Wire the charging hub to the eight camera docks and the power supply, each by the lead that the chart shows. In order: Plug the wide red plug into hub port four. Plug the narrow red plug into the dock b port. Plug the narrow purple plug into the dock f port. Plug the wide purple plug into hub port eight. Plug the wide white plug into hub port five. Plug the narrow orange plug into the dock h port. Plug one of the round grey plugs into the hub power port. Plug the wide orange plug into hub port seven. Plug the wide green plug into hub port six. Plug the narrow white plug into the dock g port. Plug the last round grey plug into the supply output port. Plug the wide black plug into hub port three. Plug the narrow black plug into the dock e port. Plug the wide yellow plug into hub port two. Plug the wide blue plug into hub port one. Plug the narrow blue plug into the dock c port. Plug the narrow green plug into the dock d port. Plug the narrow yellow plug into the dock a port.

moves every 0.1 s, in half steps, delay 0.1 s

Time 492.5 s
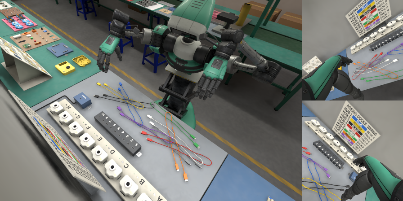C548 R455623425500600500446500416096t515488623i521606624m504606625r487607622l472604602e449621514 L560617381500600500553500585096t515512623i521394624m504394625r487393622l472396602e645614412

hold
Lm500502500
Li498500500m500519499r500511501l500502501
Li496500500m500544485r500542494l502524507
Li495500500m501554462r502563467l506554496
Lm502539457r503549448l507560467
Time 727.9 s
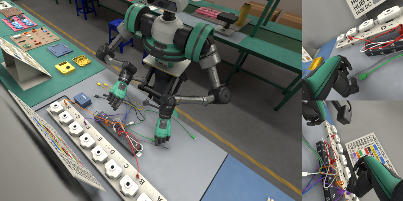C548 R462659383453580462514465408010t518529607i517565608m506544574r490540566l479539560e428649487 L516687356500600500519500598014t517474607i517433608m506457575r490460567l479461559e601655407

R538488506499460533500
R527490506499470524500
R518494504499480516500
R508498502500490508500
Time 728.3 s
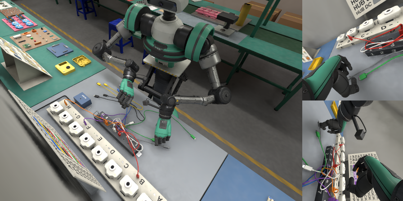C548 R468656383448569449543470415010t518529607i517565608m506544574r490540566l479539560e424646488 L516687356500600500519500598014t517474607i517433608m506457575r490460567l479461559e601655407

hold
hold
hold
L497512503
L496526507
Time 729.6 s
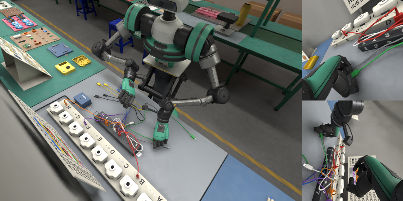C548 R469656384448568448546471416010t518529607i517565608m506544574r490540566l479539560e424645488 L514698358500600499520501598014t517474607i517433607m506457575r490460567l479461559e601657411

R500500498
hold
hold
Lt500495499i500504501
Lt500495500
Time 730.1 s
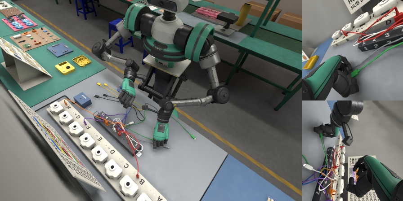C548 R469656383448568448546471416010t518529607i517565608m506544574r490540566l479539560e424646488 L514698358500600499519501598014t517474607i517433607m506457575r490460567l479461559e601658411

Li500499501
hold
Lt500498500
hold
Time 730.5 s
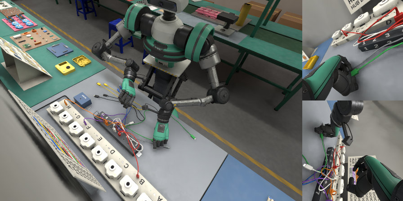C548 R469656383448568448546471416010t518529607i517565608m506544574r490540566l479539560e424646488 L514698357500600499519501598009t517469607i517434606m506457575r490460567l479461559e601658411

Lt500498500
hold
Lt501498500
hold
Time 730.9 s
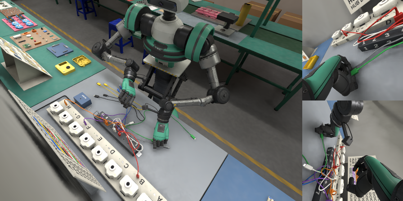C548 R469656383448568448546471416010t518529607i517565608m506544574r490540566l479539560e424646488 L514698358500600499519501598007t517467607i517433606m506457575r490460567l479461559e601658411

hold
Li500499501
hold
Lt500502499i500501501m500500499r500500499
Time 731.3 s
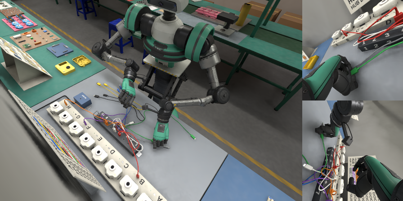C548 R469656383448568448546471416010t518529607i517565608m506544574r490540566l479539560e424645488 L514698358500600499519501598005t518465607i517433606m506457575r490460567l479461559e601658411

hold
Lt499498500i500503502
hold
Li500499501m500500501
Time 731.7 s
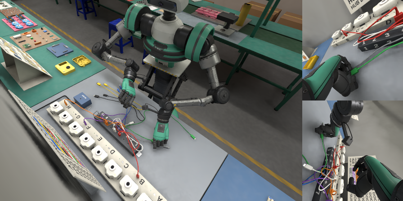C548 R469656383448568448546471416010t518529607i517565608m506544574r490540566l479539560e424645488 L514698357500600499519501598006t518466606i517434606m506457574r490460566l479461559e601658411

hold
hold
Lt501504500i500500501
Lt501502498i500502500m500500498r500500499l500500499
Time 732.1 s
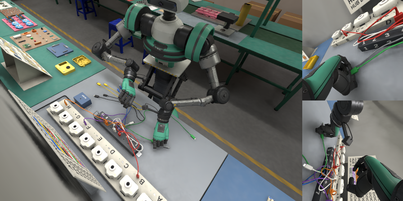C548 R469656383448568448546471416010t518529607i517565608m506544574r490540566l479539560e424646488 L514698358500600499519501598004t517464607i517433606m506457575r490460566l479461559e601658411

Lt500499500i500503502m500500499r500500501l500500501
Lr500500501l500500501
Li500498501m500500501
hold
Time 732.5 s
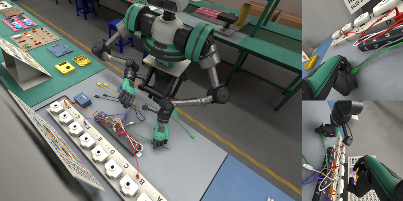C548 R469656383448568448546471416010t518529607i517565608m506544574r490540566l479539560e424645488 L514698357500600498519502598004t518464606i517434607m506457573r490460566l479461560e601658411

hold
hold
Lt500503499i500501501r500500499l500500499
Lt500500498i500503500m500500497r500500497l500500498
